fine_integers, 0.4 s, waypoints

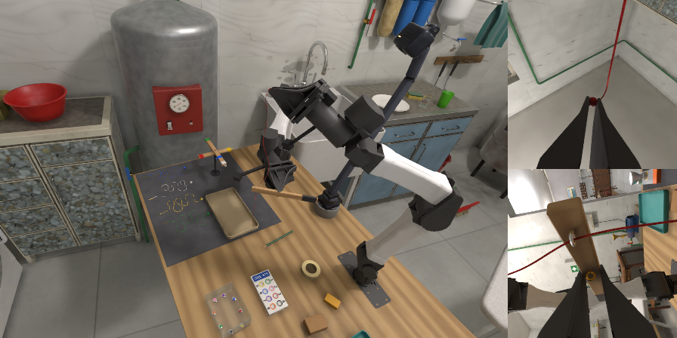R 301 62 264, 2 100 -1, 3 -2 -100, 17. L 342 29 573, 51 -70 50, 77 63 9, 8. Camera 665 566 854, -37 -68 -64, -91 41 8
30110,6225,26373,-15857,-58,-386,1673,34203,2905,57254,5363,9347,-7599,828

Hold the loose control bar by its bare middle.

30116,6229,26405,-15857,-58,-386,673,34202,2904,57255,5355,9352,-7602,498
